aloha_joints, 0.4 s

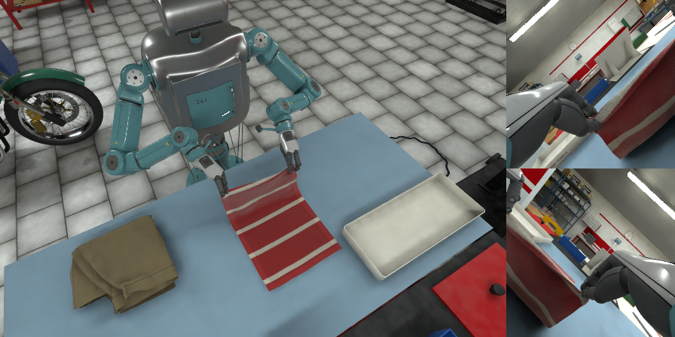R joints 46 36 -47 131 5 -78 52, 534 -125 176, 48 9 -87, 86 15 49, 0, tips 13 39 125, 21 45 124, 2 48 126. L joints 45 37 -49 126 3 -73 54, 549 131 154, 48 -8 -87, -86 14 -49, 0, tips 15 -36 125, 22 -50 126, 2 -49 125. Torso joints 271. Base. Camera 1012 -247 956, -53 26 -81, 46 89 -2
[0.793, 0.652, -0.852, 2.203, 0.060, -1.273, 0.934, 0.00, 0.015, -0.036, 0.125, 0.022, -0.050, 0.126, 0.002, -0.049, 0.125, 0.802, 0.632, -0.817, 2.279, 0.094, -1.361, 0.904, 0.00, 0.013, 0.039, 0.125, 0.021, 0.045, 0.124, 0.002, 0.048, 0.126, 0.271, 0.000, 0.000, 0.000]

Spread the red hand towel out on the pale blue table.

[0.704, 0.689, -0.902, 2.272, 0.017, -1.308, 0.985, 0.00, 0.019, -0.068, 0.111, 0.018, -0.029, 0.115, 0.005, -0.040, 0.120, 0.692, 0.664, -0.860, 2.357, 0.041, -1.402, 0.939, 0.00, 0.018, 0.069, 0.111, 0.019, 0.029, 0.115, 0.005, 0.037, 0.120, 0.272, 0.000, 0.000, 0.000]
